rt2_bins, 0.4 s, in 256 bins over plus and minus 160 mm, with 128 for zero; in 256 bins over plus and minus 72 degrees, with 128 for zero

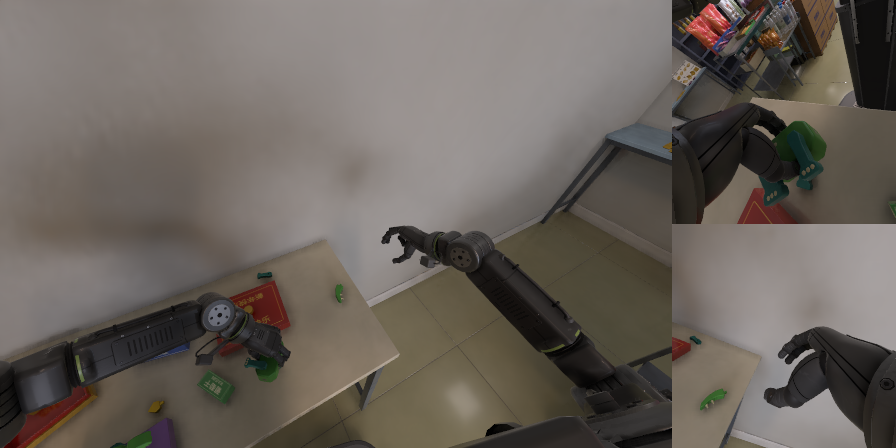R 512 -251 241, 22 42 -88, 95 12 29, 44, tips 13 11 104, 20 68 106, 5 68 105, -8 34 55, -18 33 50. L 366 98 90, -3 6 -100, 35 94 5, 43, tips 13 -13 105, 19 -69 106, 5 -69 106, -8 -25 65, -16 -27 66. Base. Camera 134 -18 745, 70 -15 -70, -21 -98 0

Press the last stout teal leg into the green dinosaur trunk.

0 128 128 128 128 128 128 114 128 128 128 128 128 128 128 128 128 128 128 128 128 128 128 113 131 124 124 126 83 166 128 128 128 128 128 128 128 128 128 128 128 128 128 128 128 128 128 128
